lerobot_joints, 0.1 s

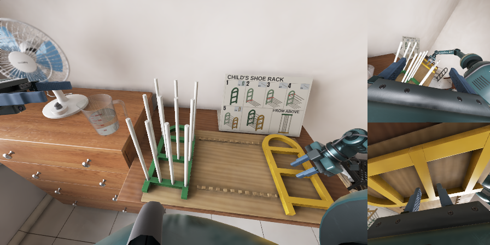R joints -13 90 -24 81 -52 55 78, 328 -522 48, 13 40 -91, -95 30 0, 40. L joints 37 39 2 93 -57 89 -33, 463 224 410, 6 -100 -7, -95 -8 29, 110. Torso joints 488. Base. Camera 111 -16 583, 73 -14 -67, -19 -98 0
{"right_j1.pos": -13.4, "right_j2.pos": 90.2, "right_j3.pos": -23.5, "right_j4.pos": 81.2, "right_j5.pos": -52.2, "right_j6.pos": 54.8, "right_j7.pos": 78.0, "right_grip.pos": 36, "left_j1.pos": 36.9, "left_j2.pos": 38.6, "left_j3.pos": 1.5, "left_j4.pos": 93.0, "left_j5.pos": -56.6, "left_j6.pos": 89.3, "left_j7.pos": -32.8, "left_grip.pos": 100, "t1.pos": 488.3, "forward.pos": 0.0, "left.pos": 0.0, "turn_left.pos": 0.0}

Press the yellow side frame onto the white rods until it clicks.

{"right_j1.pos": -12.0, "right_j2.pos": 85.9, "right_j3.pos": -22.8, "right_j4.pos": 79.2, "right_j5.pos": -57.0, "right_j6.pos": 56.2, "right_j7.pos": 78.4, "right_grip.pos": 33, "left_j1.pos": 36.9, "left_j2.pos": 38.6, "left_j3.pos": 1.5, "left_j4.pos": 93.0, "left_j5.pos": -56.6, "left_j6.pos": 89.3, "left_j7.pos": -32.8, "left_grip.pos": 100, "t1.pos": 488.4, "forward.pos": 0.0, "left.pos": 0.0, "turn_left.pos": 0.0}
